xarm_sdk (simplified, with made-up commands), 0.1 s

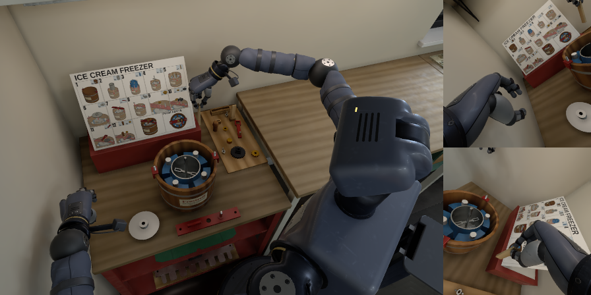R 644 -196 310, 4 4 -100, 56 83 6, 0, tips 15 38 124, 16 54 125, 7 45 63, -10 43 56, -22 42 51. L 590 314 296, 29 -18 -94, -80 49 -34, 32, tips 14 -24 124, 24 -70 125, 6 -71 125, -10 -40 66, -21 -39 60. Base. Camera 105 395 1063, 36 -51 -78, -77 -64 6
right.set_servo_cartesian([644.2, -196.0, 310.0, 176.7, 0.4, 145.9])
right.set_gripper_position(0)
right.move_thumb(15.2, 37.9, 123.7)
right.move_index(16.3, 54.4, 125.1)
right.move_middle(6.7, 45.2, 63.1)
right.move_ring(-9.9, 43.2, 55.9)
right.move_little(-21.9, 42.0, 51.0)
left.set_servo_cartesian([589.7, 313.6, 296.2, -160.0, 0.1, -121.3])
left.set_gripper_position(282)
left.move_thumb(14.4, -23.5, 124.0)
left.move_index(23.5, -69.9, 125.5)
left.move_middle(5.8, -71.0, 125.3)
left.move_ring(-9.7, -40.5, 66.1)
left.move_little(-21.0, -38.9, 59.6)
base.move(0.0, 0.0, 0.0)

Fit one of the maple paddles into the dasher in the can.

right.set_servo_cartesian([634.5, -165.1, 310.3, 176.7, 0.0, 155.1])
right.set_gripper_position(1)
right.move_thumb(15.8, 45.0, 121.3)
right.move_index(17.0, 47.6, 122.8)
right.move_middle(6.7, 45.2, 63.0)
right.move_ring(-10.0, 42.6, 55.9)
right.move_little(-21.6, 42.1, 51.2)
left.set_servo_cartesian([589.7, 314.1, 296.1, -159.9, 0.1, -121.3])
left.move_thumb(14.6, -23.6, 124.0)
left.move_index(23.5, -70.8, 125.4)
left.move_middle(5.8, -70.9, 125.3)
left.move_ring(-9.8, -40.5, 66.3)
left.move_little(-21.5, -39.0, 59.1)
